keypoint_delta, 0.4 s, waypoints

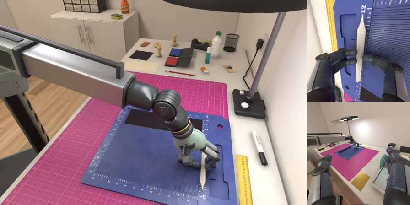R -531 195 -91, 88 7 47, 46 7 -88, 126, tips 0 -75 146, 12 74 147, -12 74 147. L 149 508 328, 48 86 -15, -84 51 19, 10, tips 0 16 130, 12 -11 131, -12 -11 131. Camera 533, -1 62 78, 100 1 0

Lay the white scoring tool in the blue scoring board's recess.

R500500500 L496479504465519496540475497t500520505i500471511m500471511
